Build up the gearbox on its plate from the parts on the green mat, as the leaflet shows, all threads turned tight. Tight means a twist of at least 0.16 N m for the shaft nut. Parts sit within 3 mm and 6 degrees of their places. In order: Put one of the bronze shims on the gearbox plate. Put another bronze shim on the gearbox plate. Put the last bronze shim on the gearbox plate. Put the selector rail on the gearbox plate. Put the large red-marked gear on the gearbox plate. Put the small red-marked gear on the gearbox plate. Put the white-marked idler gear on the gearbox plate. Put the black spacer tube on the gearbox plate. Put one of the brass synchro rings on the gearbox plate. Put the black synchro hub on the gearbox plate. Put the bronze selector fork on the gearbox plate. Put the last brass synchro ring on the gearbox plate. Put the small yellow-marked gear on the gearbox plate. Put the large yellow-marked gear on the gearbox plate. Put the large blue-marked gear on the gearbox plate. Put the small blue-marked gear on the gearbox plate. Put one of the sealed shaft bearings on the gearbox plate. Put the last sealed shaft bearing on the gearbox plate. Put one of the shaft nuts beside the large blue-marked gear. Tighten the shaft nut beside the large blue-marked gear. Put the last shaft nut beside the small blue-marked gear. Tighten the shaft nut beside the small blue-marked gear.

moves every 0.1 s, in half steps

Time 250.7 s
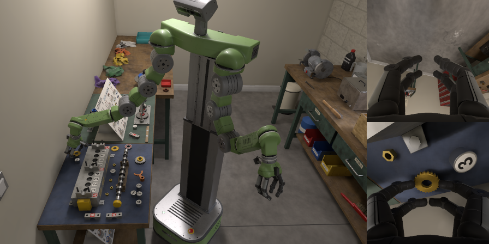C535 R337798571474596508471500404042t519469632i518527630m482509625r482491625e425715582 L597724438516593466591500542023t519519647i518480646m482480647r482520647e563716512

R504462499t500512495i500484493m500497499r500503499
R509446495
R519428485
R531418475
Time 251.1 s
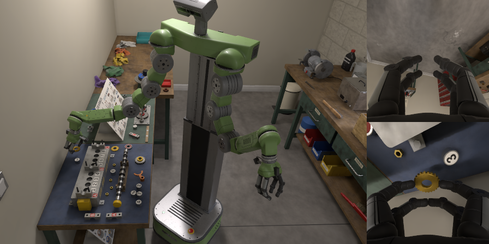C535 R340786569474596508471500404042t519470632i518528630m482507625r482493624e430717583 L597724438516593466591500542023t519519647i518480646m482480647r482520647e563716512

R546418464500498500500
R559422455
R568430447501498501500
R572438443501496501500
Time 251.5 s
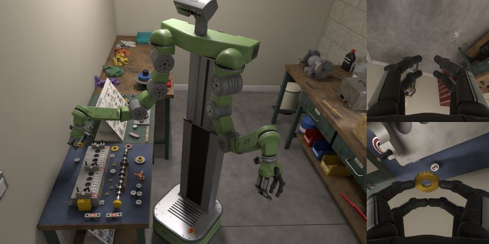C535 R353770559472596508473500404042t519470632i518528630m482507625r482493624e440720581 L597724438516593466591500542023t519519647i518480646m482480647r482520647e563716512

R575448440
R577454439500498500500
R582458439500498500500
R585460439500498500500i500483492
